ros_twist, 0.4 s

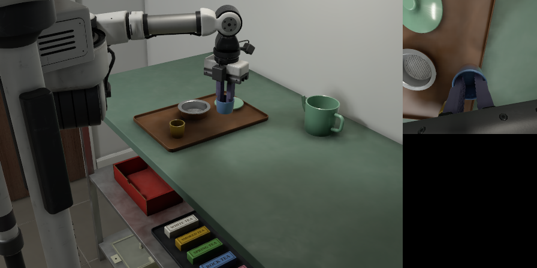R 725 112 88, 0 0 -100, 24 -97 0, 18. Base. Camera -69 -677 628, 58 65 -50, 75 -66 1

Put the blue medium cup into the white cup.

twist: {linear: {x: 0.011, y: -0.012, z: 0.014}, angular: {x: 0.00, y: 0.00, z: 0.00}}
gripper: {position: 0.020}
cmd_vel: {linear: {x: 0.000, y: 0.000}, angular: {z: 0.000}}
